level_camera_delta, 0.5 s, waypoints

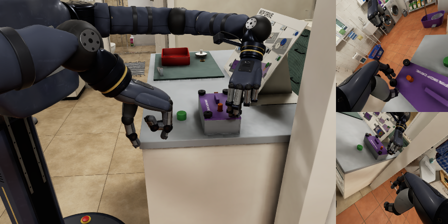R -46 280 450, 0 100 0, 90 0 43, 27, tips 15 17 124, 15 75 125, 6 43 74, -10 41 66, -21 39 59. L 174 333 662, 0 100 0, 46 0 89, 32, tips 15 -23 124, 24 -70 125, 7 -70 125, -10 -40 66, -21 -39 60. Base. Camera 1286, -2 45 89, 100 4 0

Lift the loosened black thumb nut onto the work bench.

R500500500500500500501t500500500i500500500m500500500l500499499 L500499499500500500490t500495500i500505500m500504500r500500499l500500500 B500500500
